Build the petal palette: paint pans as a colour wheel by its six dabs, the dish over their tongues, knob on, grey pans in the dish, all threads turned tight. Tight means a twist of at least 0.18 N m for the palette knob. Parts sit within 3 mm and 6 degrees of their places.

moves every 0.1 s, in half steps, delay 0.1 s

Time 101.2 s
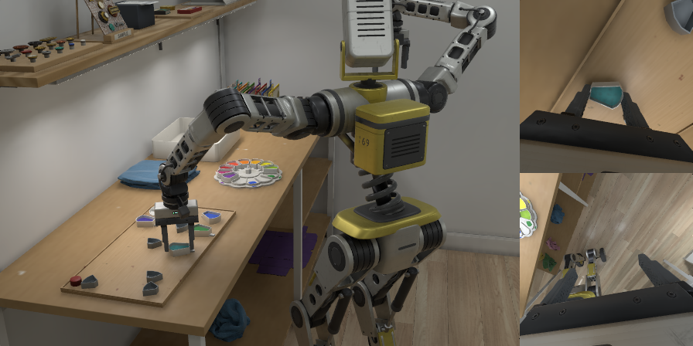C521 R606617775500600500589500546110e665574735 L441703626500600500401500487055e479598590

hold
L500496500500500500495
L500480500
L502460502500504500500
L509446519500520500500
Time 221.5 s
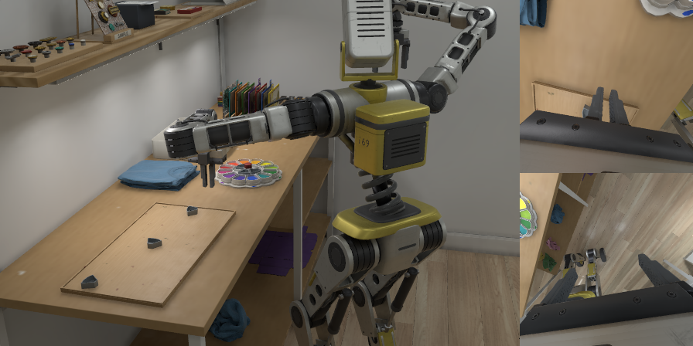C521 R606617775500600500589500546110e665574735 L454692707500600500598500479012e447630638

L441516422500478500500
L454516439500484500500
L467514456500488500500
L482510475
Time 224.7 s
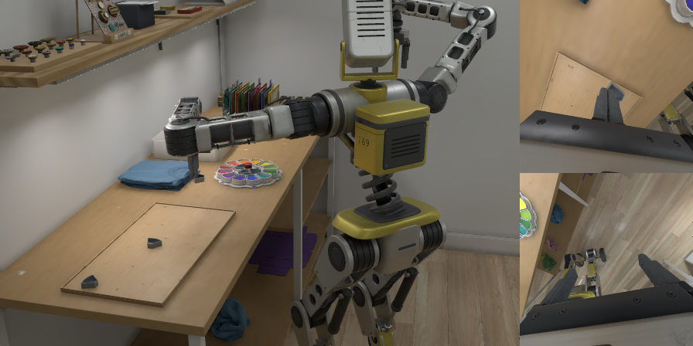C521 R606617775500600500589500546110e665574735 L448680707500600500600500501001e447627635

L550502614500490500500e496526618
L550500612502490500500
L550500612502490500500
L550500612500490500500
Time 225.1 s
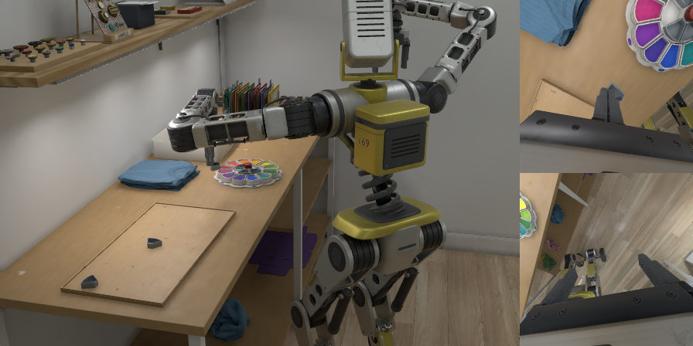C521 R606617775500600500589500546110e665574735 L459680732500600500600500509001e448632661

L550500612500490500500
L550504612502492500500
L548510610502492500500
L541526595502494500500
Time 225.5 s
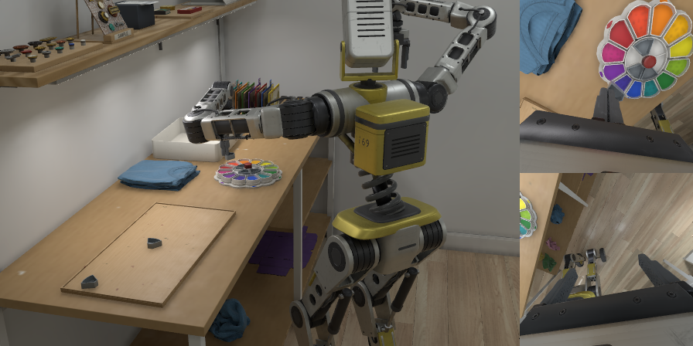C521 R606617775500600500589500546110e665574735 L468681754500600499599500515001e455634680

L533542575502494500500
L517546541
L505542516
L500526504
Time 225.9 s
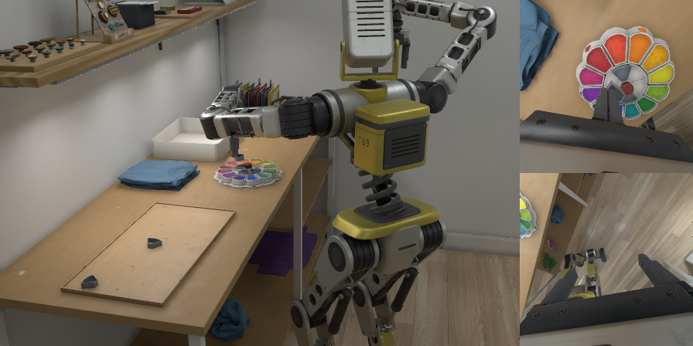C521 R606617775500600500589500546110e665574735 L474690767500600500598500519001e466637696

L500510500
hold
hold
hold
hold
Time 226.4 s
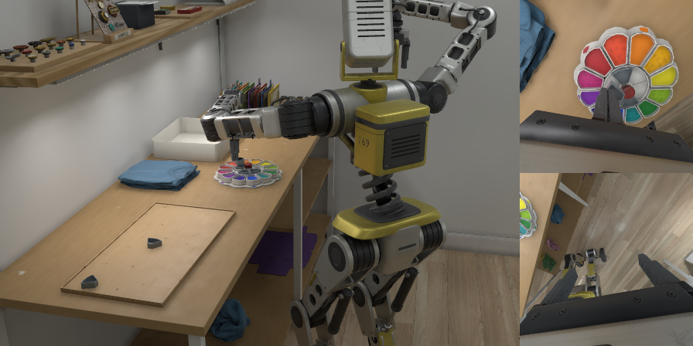C521 R606617775500600500589500546110e665574735 L474691767500600500598500518001e466638696

hold
L498510500
L498520500
L500528500
L500528502e504504502
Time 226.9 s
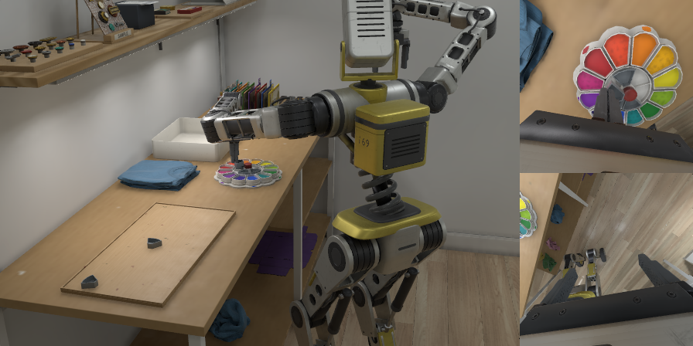C521 R606617775500600500589500546110e665574735 L474694767500600500598500518001e466639695

L500524502
L500518500
L502516498
L500512500
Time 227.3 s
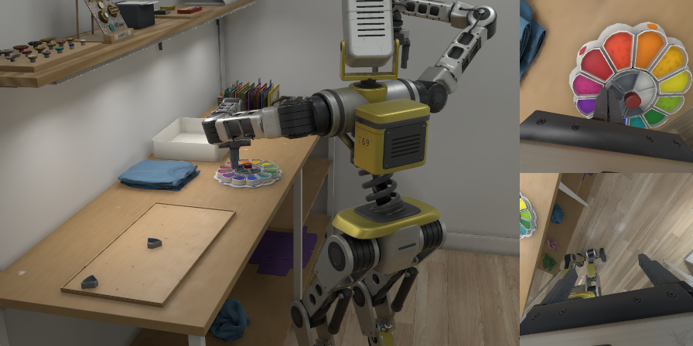C521 R606617775500600500589500546110e665574735 L474699767500600500598500518001e467640696

hold
L500504500
hold
hold
L500502500498500500511
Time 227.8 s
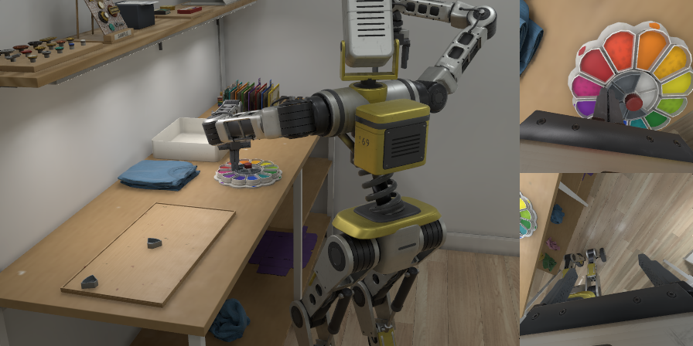C521 R606617775500600500589500546110e665574735 L474700767500600500598500518001e467641696

hold
hold
hold
L500488500
L500468500
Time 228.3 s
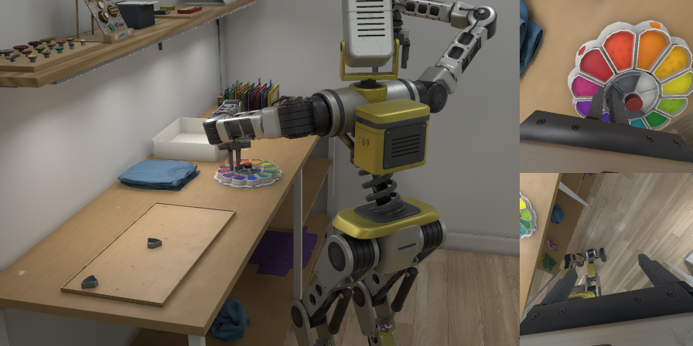C521 R606617775500600500589500546110e665574735 L474700767500600499598500518012e467640696

L495444490502494500500
L488428469500488500500
L476434440500484500500
L464456411500482500500
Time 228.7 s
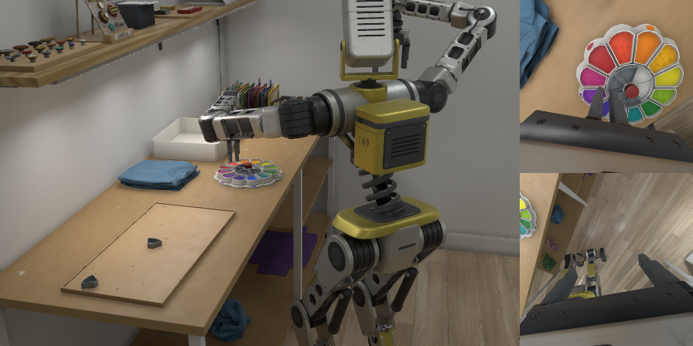C521 R606617775500600500589500546110e665574735 L472687763500600500597500524012e460636689

L456478393500480500500e441492400
L454494386498478500500e448492388
L454502384498476498500
L454502384498474498500
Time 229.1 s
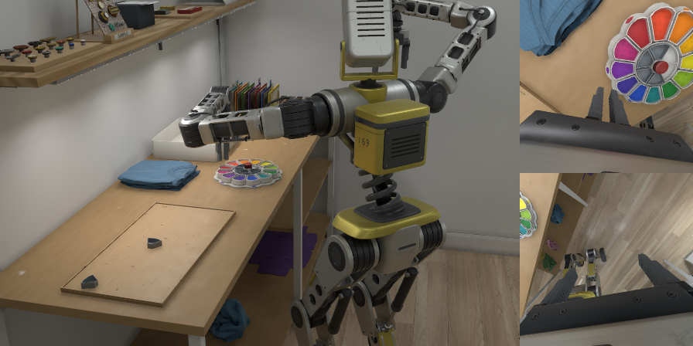C521 R606617775500600500589500546110e665574735 L463683740499600500592500539012e449634666

L454502386498474500500
L454502386498474500500
L454500386500474500500
L454500386500474498500
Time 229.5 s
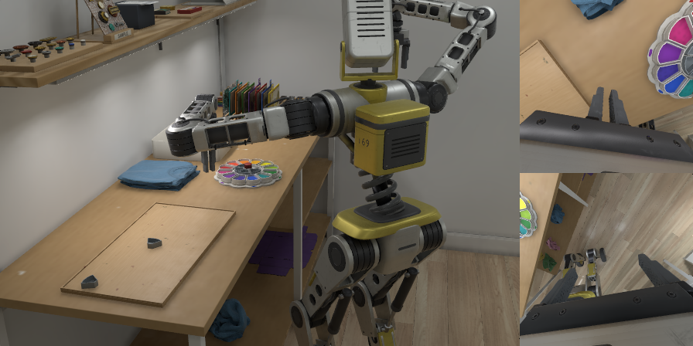C521 R606617775500600500589500546110e665574735 L453683715500600500582500557012e447630639

L454500386498472498500
L456502387498472500500
L456502387500474500500
L454500386500474500500
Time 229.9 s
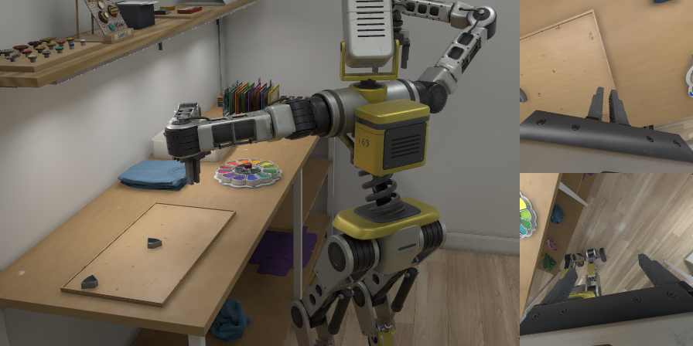C521 R606617775500600500589500546110e665574735 L444683693500600500571500571012e451623621

L454500386498474500500
L454500388498476500500e551460427
L454506388500478500500
L454518390500478500500
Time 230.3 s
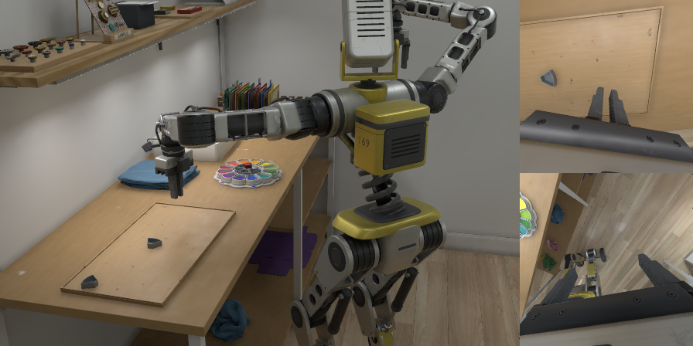C521 R606617775500600500589500546110e665574735 L433683665500600500554500584012e464610600

L459534399498480500500
L466546415500484500500
L474546436500488500500
L483538457498492502500
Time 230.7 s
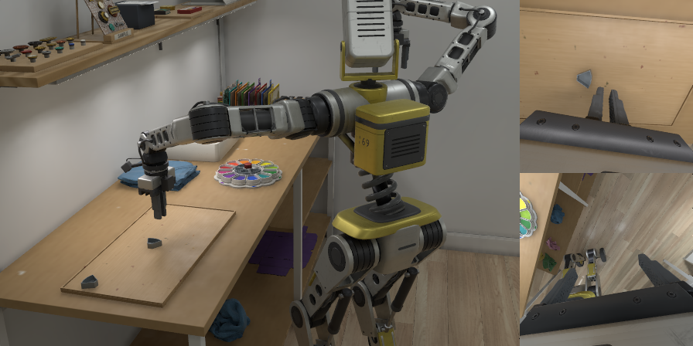C521 R606617775500600500589500546110e665574735 L425691644501600500542499591012e469607595

L492524477
L497510492500498500500
L498502500
hold
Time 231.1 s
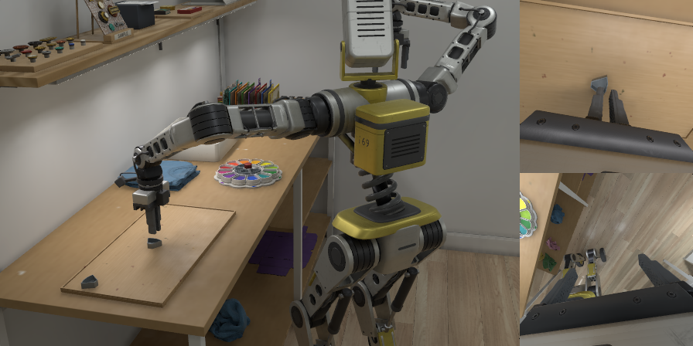C521 R606617775500600500589500546110e665574735 L424696640500600500539500592012e469607595

hold
L500500500
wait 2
L500512502500490500500
L500522504500484500500
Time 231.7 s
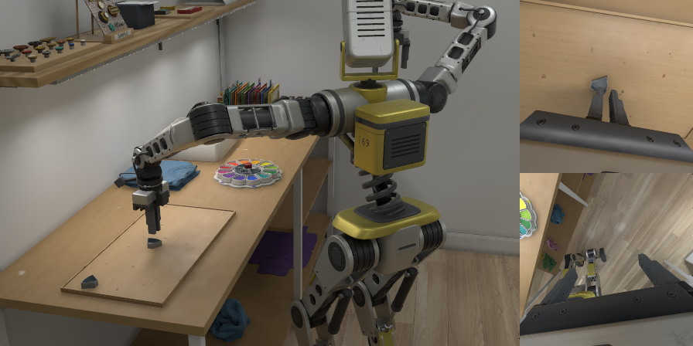C521 R606617775500600500589500546110e665574735 L423697640500600500537500593012e469607596

L500528502500488500500
L500526500500494500500
L500516500
L500506500500500500488
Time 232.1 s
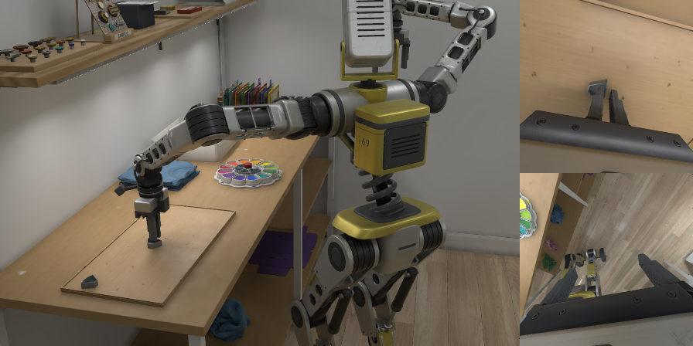C521 R606617775500600500589500546110e665574735 L423702640500600500531500595012e467608597

hold
L500500500
hold
L500496500
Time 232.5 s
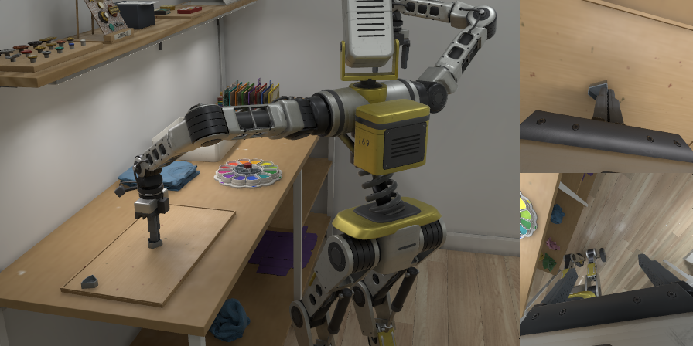C521 R606617775500600500589500546110e665574735 L423702640500600500531500595001e467608598

L500480500
L502460502
L509444515500504500500e517496483
L518440533500510500500e513500487
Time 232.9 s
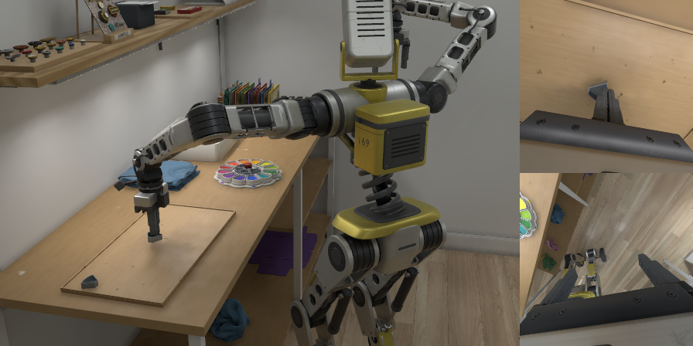C521 R606617775500600500589500546110e665574735 L424694642500600500532500595001e469607595

L534454563500516500500e498500502
L550472588500518500500
L559488602500520500500
L561498607500522500500
